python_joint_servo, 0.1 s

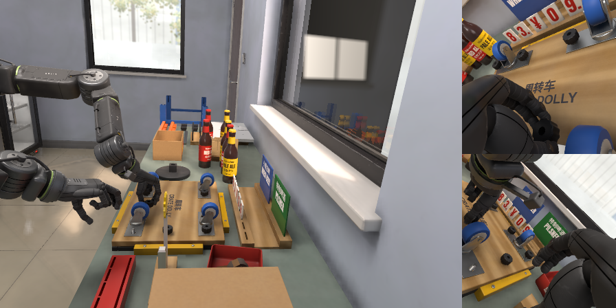R joints 89 69 -113 128 13 -32 75, 492 -171 155, 33 19 -93, 81 46 38, 50, tips 13 8 105, 20 70 105, 6 71 105, -8 34 55, -18 33 50. L joints 91 6 -119 81 61 -80 125, 567 30 75, 1 -1 -100, -77 -63 0, 19, tips 13 -22 104, 20 -54 105, 5 -54 105, -8 -34 52, -18 -34 46. Torso joints 698. Base. Camera 690 -822 519, 13 94 -31, 99 -11 6
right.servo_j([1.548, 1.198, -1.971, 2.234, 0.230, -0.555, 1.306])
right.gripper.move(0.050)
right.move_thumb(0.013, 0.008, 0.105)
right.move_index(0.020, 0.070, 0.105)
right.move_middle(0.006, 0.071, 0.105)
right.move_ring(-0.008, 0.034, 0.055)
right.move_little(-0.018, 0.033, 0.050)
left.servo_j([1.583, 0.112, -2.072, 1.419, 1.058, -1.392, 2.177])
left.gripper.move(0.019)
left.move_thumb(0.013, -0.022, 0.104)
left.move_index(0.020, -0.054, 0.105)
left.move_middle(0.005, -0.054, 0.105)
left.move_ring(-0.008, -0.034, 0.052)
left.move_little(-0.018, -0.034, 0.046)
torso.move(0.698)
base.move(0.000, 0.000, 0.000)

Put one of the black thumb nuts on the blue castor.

right.servo_j([1.541, 1.196, -1.969, 2.231, 0.221, -0.555, 1.311])
left.servo_j([1.632, 0.084, -2.152, 1.499, 1.143, -1.405, 2.331])
left.gripper.move(0.004)
left.move_thumb(0.015, -0.044, 0.097)
left.move_index(0.018, -0.042, 0.102)
left.move_middle(0.005, -0.043, 0.101)
left.move_ring(-0.008, -0.034, 0.050)
left.move_little(-0.018, -0.034, 0.044)
torso.move(0.699)
